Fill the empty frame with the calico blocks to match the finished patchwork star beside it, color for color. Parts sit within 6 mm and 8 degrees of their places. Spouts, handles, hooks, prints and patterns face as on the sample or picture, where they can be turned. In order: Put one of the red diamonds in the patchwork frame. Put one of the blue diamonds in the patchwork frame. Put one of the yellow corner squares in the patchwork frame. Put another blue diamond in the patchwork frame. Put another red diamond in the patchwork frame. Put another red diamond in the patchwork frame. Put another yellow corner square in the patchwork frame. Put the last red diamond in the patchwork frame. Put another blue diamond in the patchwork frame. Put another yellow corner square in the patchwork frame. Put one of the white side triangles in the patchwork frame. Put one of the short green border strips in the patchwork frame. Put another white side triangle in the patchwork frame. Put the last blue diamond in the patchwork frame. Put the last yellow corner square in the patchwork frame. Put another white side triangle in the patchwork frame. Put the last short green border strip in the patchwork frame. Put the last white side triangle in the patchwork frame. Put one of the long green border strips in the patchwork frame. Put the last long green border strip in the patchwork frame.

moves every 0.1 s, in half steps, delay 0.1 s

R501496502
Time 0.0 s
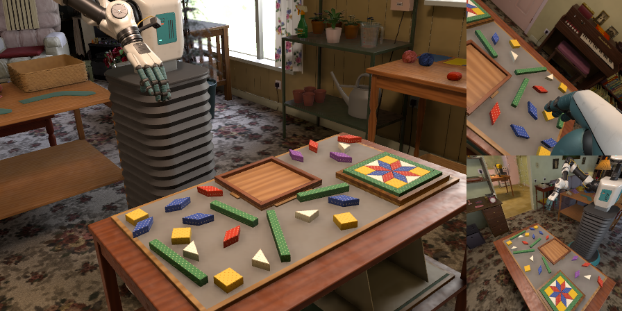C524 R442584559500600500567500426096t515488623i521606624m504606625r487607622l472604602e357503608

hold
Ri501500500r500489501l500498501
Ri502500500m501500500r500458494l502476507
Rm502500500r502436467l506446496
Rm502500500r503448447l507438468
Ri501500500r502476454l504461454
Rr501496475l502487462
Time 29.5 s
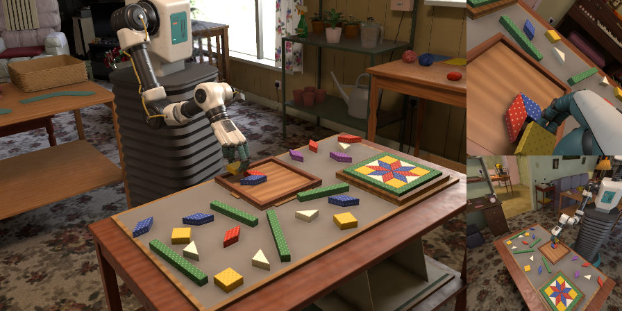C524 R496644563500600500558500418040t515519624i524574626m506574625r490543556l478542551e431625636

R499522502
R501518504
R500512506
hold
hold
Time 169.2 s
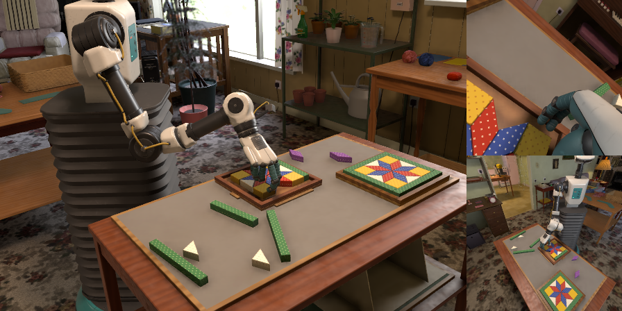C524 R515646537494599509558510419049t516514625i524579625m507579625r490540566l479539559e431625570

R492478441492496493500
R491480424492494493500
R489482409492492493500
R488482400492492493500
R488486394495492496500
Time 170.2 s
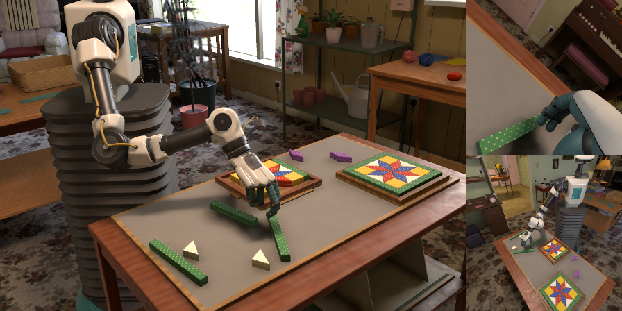C524 R511641493499600500567501426047t515515625i524578625m507578625r490540566l479539559e418613529

R488502392499492498500
R490506395500494500500
R491508403500494500500
R493512417498494499500
R493514438498494499500
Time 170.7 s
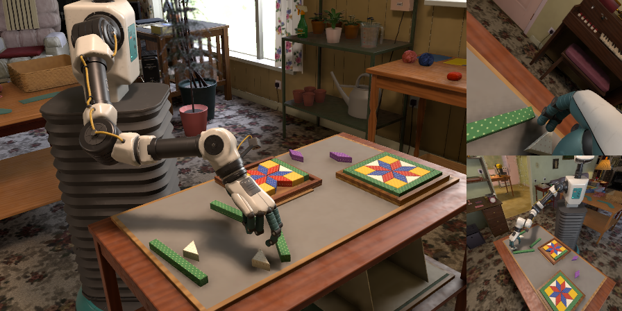C524 R509643467500600501572501431047t515515625i524578625m507578625r490540566l479539559e416601516

R494514457
R496506478
hold
hold
hold
hold
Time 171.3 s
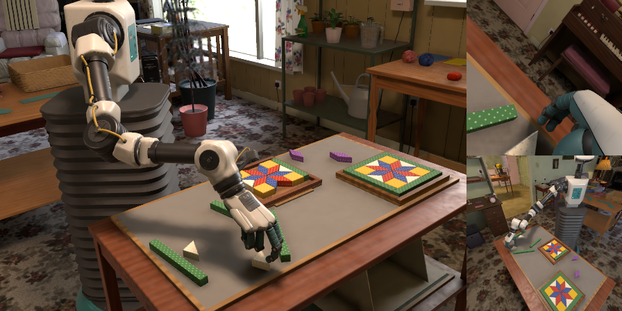C524 R508646459500600500573500432047t515515625i524578625m507578625r490540566l479539559e419599515

R499512502
R499524502
R499528504
R497518503
R497508503
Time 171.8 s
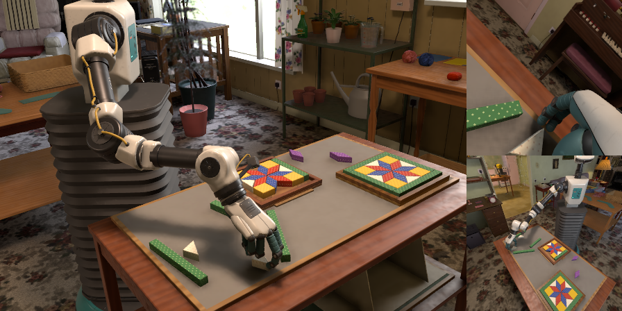C524 R508651459500600500573500432047t515515625i524578625m507578625r490540566l479539559e420600517

hold
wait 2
R498498501t500511500i500489500m500489500
Rt501504500i500498500m500498500r500500499
Rt500504500i500497500m500496500r499500500
R499498502t500505500i500495500m500495500
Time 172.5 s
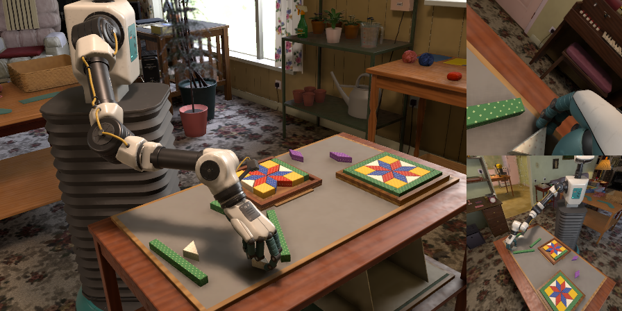C524 R508652459500600500573500432035t515521625i524572625m507572626r490540566l479539559e421601518

Rt500505500i500495500m500495500
Rt500505500i500495500m500495500
Rt501504499i499499499m500500499
Rt501508498i499497499m500498499r501500498l501501498
Rt501512497i499495499m500496498r501500497
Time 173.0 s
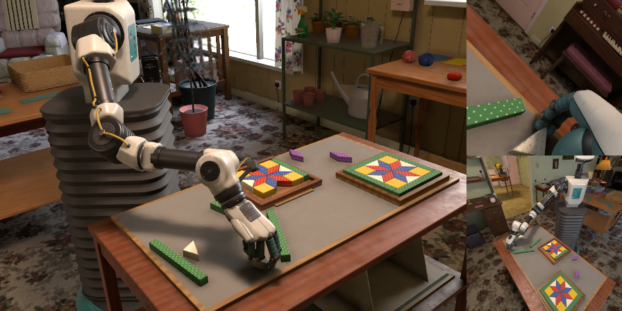C524 R508652459500600500573500432031t515523625i524570626m506569626r489540566l478539559e421601518

R497494503i499494499l501501497
R497488503i499492499m500494499r500500497
R498480501r500500497l500500498
R499468502t501510498m500496499l500500498
R498458506500498500500r500500497l500500498
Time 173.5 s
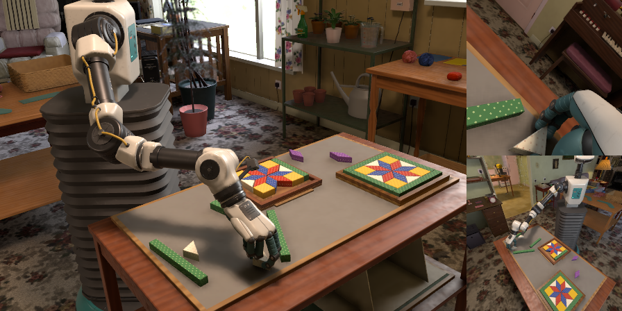C524 R508651459500600500573500432027t515526624i524570626m506566625r490540562l479540556e420601517

R498452520500490500500
R497450539500482500500t500510498m500498499r500500497l500501498
R498460564500472500500
R498470583500462500500t500509498m500499500r499501498l500501498
R499480602500452500500t501508498l500501498
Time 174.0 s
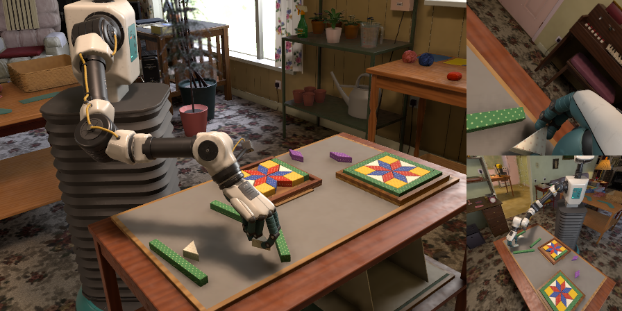C524 R508641465500600500580500440026t515526624i524570626m506566625r491540558l479541553e414596513

R498482612501448498500
R499488616502446499500t501507498r500501499
R499490616502446501500
R501492617500446500500r500501499
R500492619500446500500t501509498r500502499
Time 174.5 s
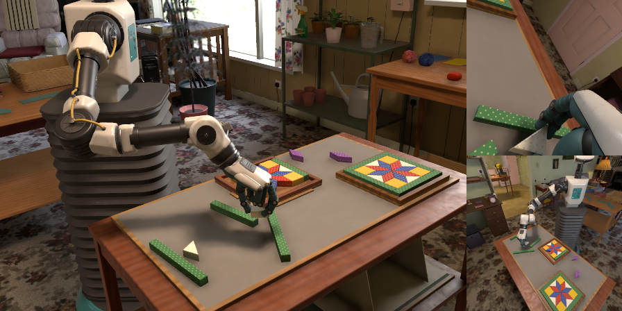C524 R508638491500600500598500479027t515526624i524570626m506566625r490541557l478542551e404592509

R499494616502446501500t501510498m500498499
R499494616502446501500t501511498i498492498m500497499
R501496617502446501500i498491498
R503498618500446500500
R501500615500446500500
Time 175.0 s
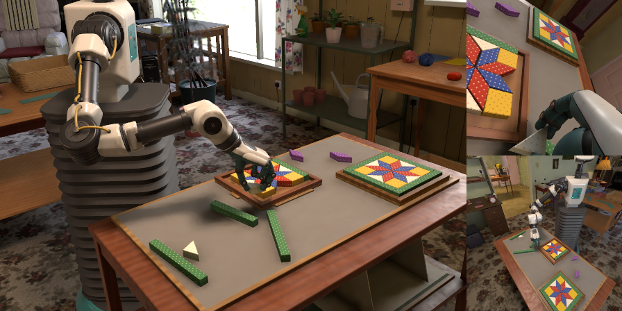C524 R508638520500600500597500525026t515526624i524570626m506566625r490543556l478542551e405600514

R499500616500444500500t501509498i499493498
R499502616502446501500t501508498m501498499
R501504617500446500500i499494499m501499500
R501506617500446500500i498493499
R499506615500448500500t501510498i498492498m500498500
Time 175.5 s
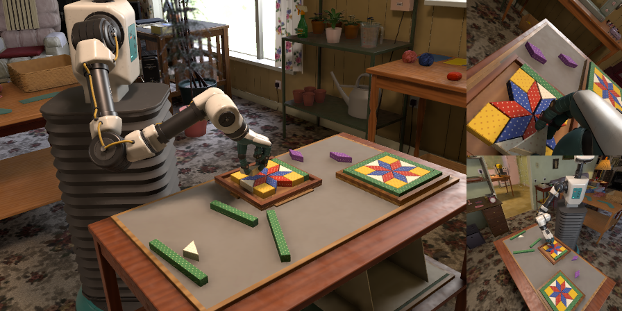C524 R508639548500600500575500566026t515526624i524569625m506566625r490543556l478542551e416616533

R500510606500452500500t501509498m500497499
R500512592500458500500i499493498
R498512568500466500500t501508498m500498499
R498512549500476500500
R498506527500488500500t501509498i498492498
